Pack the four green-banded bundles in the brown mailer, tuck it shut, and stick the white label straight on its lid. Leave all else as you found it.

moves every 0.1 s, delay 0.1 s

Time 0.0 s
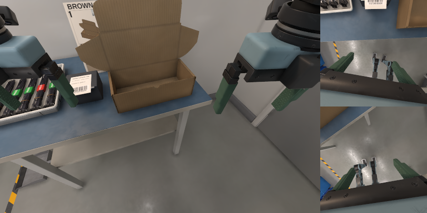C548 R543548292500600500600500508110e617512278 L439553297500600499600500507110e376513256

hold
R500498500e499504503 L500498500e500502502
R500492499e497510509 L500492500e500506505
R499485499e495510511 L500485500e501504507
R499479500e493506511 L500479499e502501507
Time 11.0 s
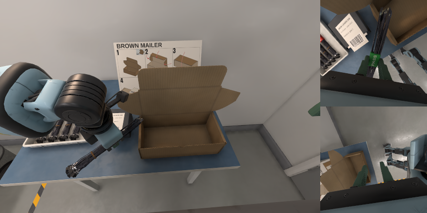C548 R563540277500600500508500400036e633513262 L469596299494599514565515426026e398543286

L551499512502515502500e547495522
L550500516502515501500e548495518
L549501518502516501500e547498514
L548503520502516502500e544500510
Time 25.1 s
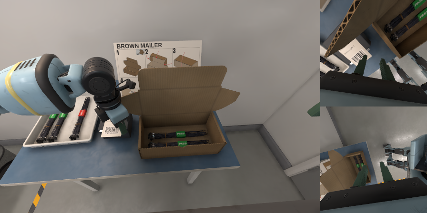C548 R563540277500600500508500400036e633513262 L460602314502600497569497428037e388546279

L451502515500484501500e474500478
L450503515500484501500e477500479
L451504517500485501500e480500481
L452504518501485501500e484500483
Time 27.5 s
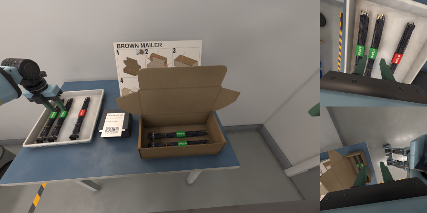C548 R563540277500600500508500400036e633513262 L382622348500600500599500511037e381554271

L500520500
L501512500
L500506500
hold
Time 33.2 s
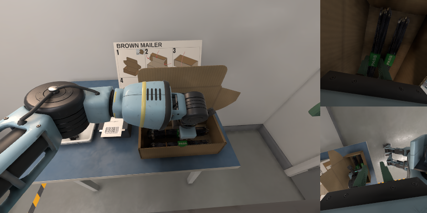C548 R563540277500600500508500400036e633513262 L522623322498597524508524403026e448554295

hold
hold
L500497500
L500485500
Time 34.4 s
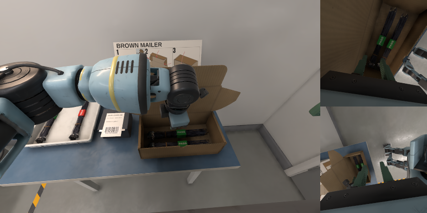C548 R563540277500600500508500400036e633513262 L505600319497598522525522406037e428543296

L447498497498485498500e452498490
L447499499498485498500e454497487
L447499500498485499500
L447500500498485499500
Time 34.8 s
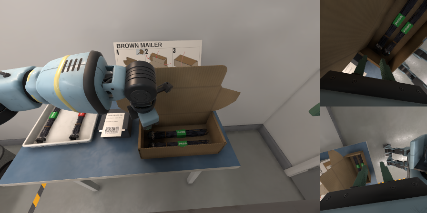C548 R563540277500600500508500400036e633513262 L482600318495598519547519414037e407543290

L447500502498485498500
L447501504498484498500
L447502505498485498500e463499475
L448502506498485498500e466498474
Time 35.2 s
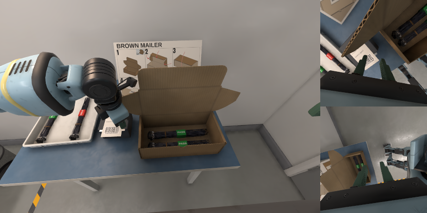C548 R563540277500600500508500400036e633513262 L461600319494599515564515425037e392545282

L448501507498485498500e470500474
L448502508498485498500e473501474
L448503510498485498500e477501476
L449503512498485499500e481501479
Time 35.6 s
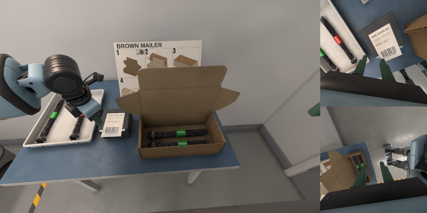C548 R563540277500600500508500400036e633514262 L435601322495599510582510443037e376545267

L449504513499485499500e485501482
L450504514499485498500e488501484
L450504515498485498500e491501487
L450505517498485498500e494502491
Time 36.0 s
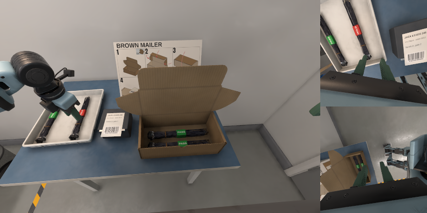C548 R563540277500600500508500400036e633513262 L413602328496600507593506464037e371545260

L451507518499485498500e497503496
L452507519499485499500e501502502
L453507521499485499500
L455509523499485498500
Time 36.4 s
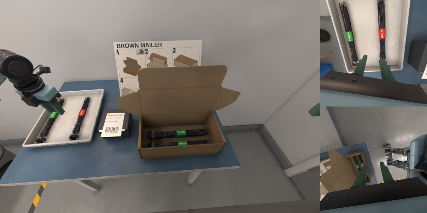C548 R563540277500600500508500400036e633513262 L391605335497600503599503486037e371546260

L457510524498485498500
L464511521498487499500
L474511517499490500500
L487506510500495500500
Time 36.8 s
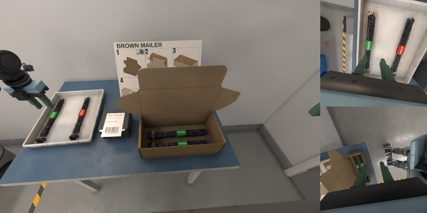C548 R563540277500600500508500400036e633513262 L373610344500600500600500507037e378549269

L497502504
hold
hold
L500500500
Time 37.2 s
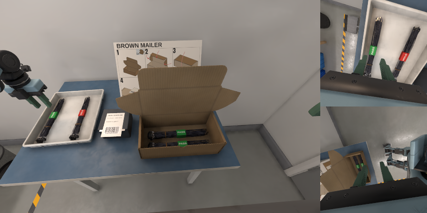C548 R563540277500600500508500400036e633513262 L371611346500600500600500510037e379549270

hold
L500507500500499500500
L499519500
L499529500
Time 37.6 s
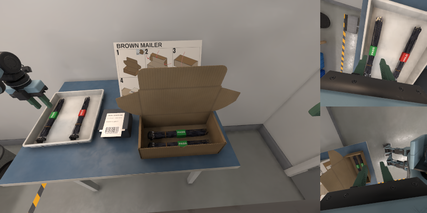C548 R563540277500600500508500400036e633513262 L371615346500600500599500511037e379551270

L500531500
L500528500e505510502
L500523500e505507503
L500516500
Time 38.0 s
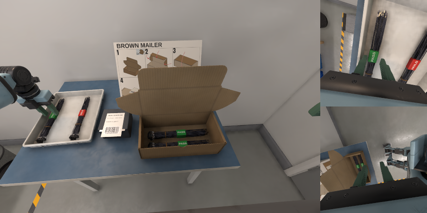C548 R563540277500600500508500400036e633513262 L371627346500600500599500511037e381556271

L500510500
hold
L500501500
L500500500501499500463
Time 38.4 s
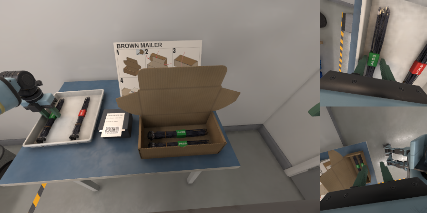C548 R563540277500600500508500400036e633513262 L371630346500600500599500511037e382557272

hold
L500500500500500500500
hold
L500499500
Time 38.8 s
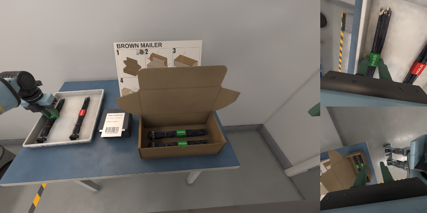C548 R563540277500600500508500400036e633513262 L371630346500600500599500511026e382557272

L500494500
L500486499
L503472496500502500500
L508462490500504500500
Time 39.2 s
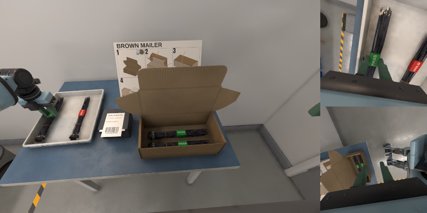C548 R563540277500600500508500400036e633513262 L371623345500600500600500510026e379554269

L516468480500507500500
L525480470500511500500
L531485466499513500500e479490473
L535486466499514500500e483489475
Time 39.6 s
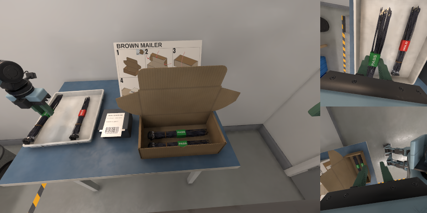C548 R563540277500600500508500400036e633513262 L381612334499600501600501495026e369549258

L538488467499514500500
L540489468500514500500
L541489470500514499500
L542489472499514499500
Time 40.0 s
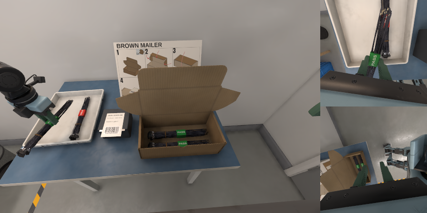C548 R563540277500600500508500400036e633513262 L396607322499600502597501477026e365547251

L544490474499514500500
L546491476500514500500
L546491478500514500500e506496511
L547492480500513500500e509496516
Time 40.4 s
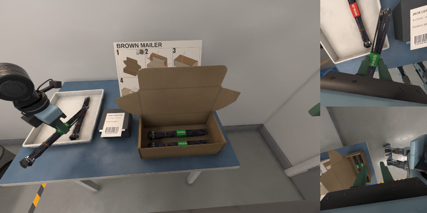C548 R563540277500600500508500400036e633513262 L418602310499600502589502454026e366546252

L548493483499513500500e513498522
L549494485499514500500e516499526
L550494487500514500500e521498530
L550494488500514500500
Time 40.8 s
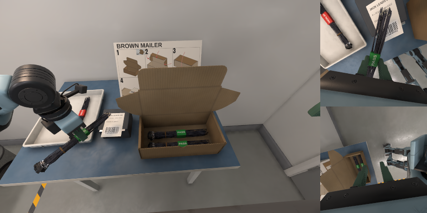C548 R563540277500600500508500400036e633513262 L440599303499600502577502437026e373544264

L550494491500514500500
L551496493500514500500
L551497495500513500500
L551497497500513500500e542497531
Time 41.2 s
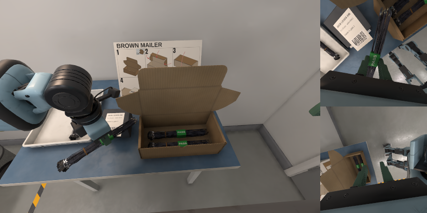C548 R563540277500600500508500400036e633513262 L462597300499600502562502422026e388545279

L551498500500514500500e546496529
L552499502501514500500e548498526
L551500504500513500500e548500522
L551500506500514500500e548499518
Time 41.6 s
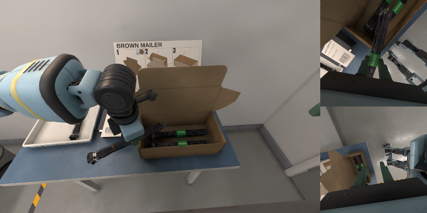C548 R563540277500600500508500400036e633513262 L485597301499600502545503411026e409543291

L551501508501514500500e548500514
L550502510501514500500e549500511
L549503512500513499500e547501507
L549504515500513499500e548502504
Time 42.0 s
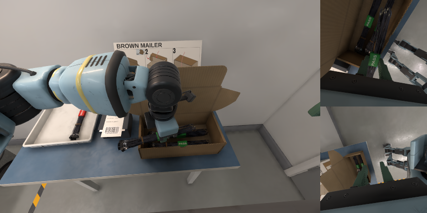C548 R563540277500600500508500400036e633513262 L507598305499600502525502403026e431544296

L545506516501513500500
L538509515501512500500
L524506511501507499500
hold
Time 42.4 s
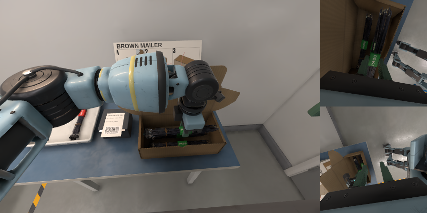C548 R563540277500600500508500400036e633513262 L523601311500600503509503400026e447546296

L499500501501501500500
hold
R500501501 L500501500500500500500
R501506517500500501500 L500508500
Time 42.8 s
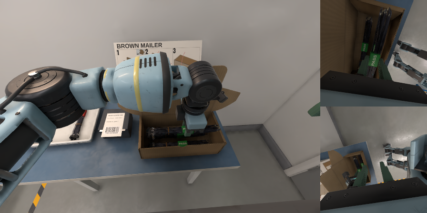C548 R563540277500600500508500400036e633513262 L524601311500600504508504400026e448545296

R500511538500500502497 L498519500
R500515550500500503500 L498529501
R500516552500500504500e496509512 L499535501
R501516551501500504500e494507512 L500536500e502516498
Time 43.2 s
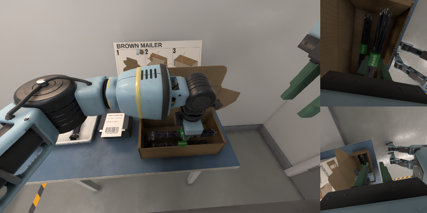C548 R563545293496600499508499400033e632517266 L523611311500600503508503400026e447550296

R501515550501500504497e492507515 L500534500
R500515551500500504500e490507517 L500527500
R500515552500500504500e488506518 L500519500500500500511
R500515551501500504500 L500510500
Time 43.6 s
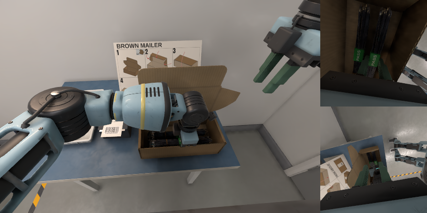C548 R562552319489599498508499400030e627521275 L523625311500600503508503400033e448558295

R501515550501500503500
R500516551501500503500
R500515551501500504500 L500499500
R500515551501500504500 L500489500
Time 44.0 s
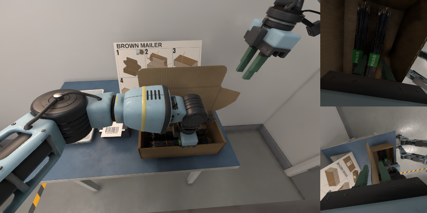C548 R562558338484599498508499400030e621523282 L523626311500600503508503400037e448558295

R500514550500500504500e472503523 L500475500
R500512544500500503500 L500462500
R500509535501500502500 L499455500
R500506521 L491456499500500497500
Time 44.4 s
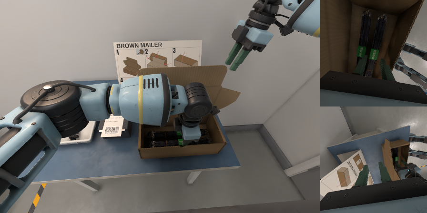C548 R562564358479598497508499400030e609525291 L523613311500600504508504400037e448553295

R499502508501500501500 L481461499500500494496e468482503
L471468500500500491500e455487501
L464474501500500489497e446494497
L459477503499500488500e441499492
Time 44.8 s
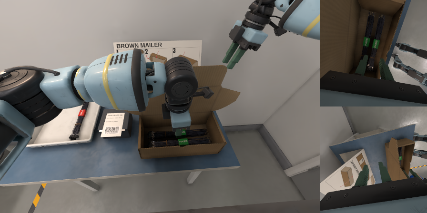C548 R562565362478597498508500400030e605526294 L511596311513599504509503400032e428545296

L459477504499501488500
L460478506500501488500
L460478507500500489500
L460477509500500489500
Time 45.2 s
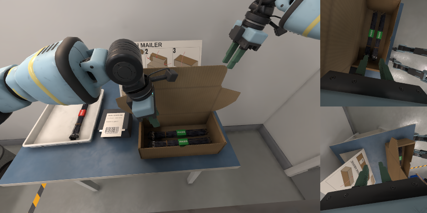C548 R562565362478597498508500400030e605526294 L493586314531595504508502400032e404546288

L461476511500500488497
L462475513500500488500
L463475516500501489500e468499477
L465474520500501489500
